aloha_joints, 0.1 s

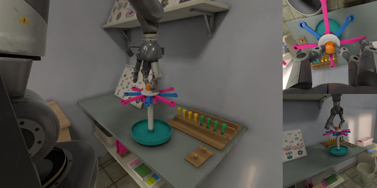R joints 53 11 16 107 -21 73 -77, 441 -295 275, 4 2 -100, 94 32 5, 23, tips 0 -25 175, 30 98 175, 0 22 177, -30 103 173. Torso joints 696. Base. Camera -177 -198 444, 94 -9 -33, -11 -99 -4
[0.933, 0.185, 0.278, 1.865, -0.364, 1.268, -1.337, 0.15, 0.000, -0.025, 0.175, 0.030, 0.098, 0.175, 0.000, 0.022, 0.177, -0.030, 0.103, 0.173, 0.696, 0.000, 0.000, 0.000]

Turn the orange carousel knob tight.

[0.883, 0.172, 0.231, 1.876, -0.358, 1.249, -0.936, 0.05, 0.000, 0.000, 0.164, 0.030, 0.096, 0.176, 0.000, -0.017, 0.158, -0.030, 0.100, 0.174, 0.696, 0.000, 0.000, 0.000]
